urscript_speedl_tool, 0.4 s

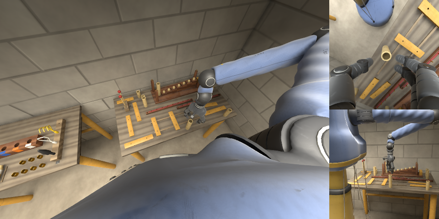R 208 727 367, 0 100 0, -77 0 64, 57, tips 0 -41 176, 15 39 178, -15 39 178. Base. Head -16 58. Camera 921, 0 85 52, 100 0 0

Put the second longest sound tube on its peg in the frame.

speedl(in_tool([0.011, 0.011, 0.035, 0.00, 0.00, 0.00]), a=5)
rq_move(175)
set_thumb([0.000, 0.012, 0.000])
set_index([0.000, -0.012, 0.000])
set_middle([0.000, -0.013, 0.000])
set_base([0.000, 0.000, 0.000])
set_head([0.00, 0.00])
